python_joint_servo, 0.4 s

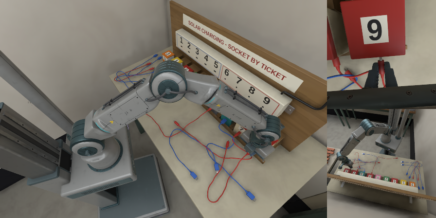R joints 2 53 -24 76 28 53 -51, 675 -169 55, 8 3 -100, 29 -96 0, 11. Torso joints 494. Base. Camera 314 -368 784, 7 60 -80, 96 -25 -10
arm.servo_j([0.041, 0.925, -0.422, 1.326, 0.490, 0.917, -0.883])
arm.gripper.move(0.011)
torso.move(0.494)
base.move(0.000, 0.000, 0.000)

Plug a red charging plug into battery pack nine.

arm.servo_j([0.041, 0.929, -0.420, 1.317, 0.489, 0.919, -0.881])
arm.gripper.move(0.000)
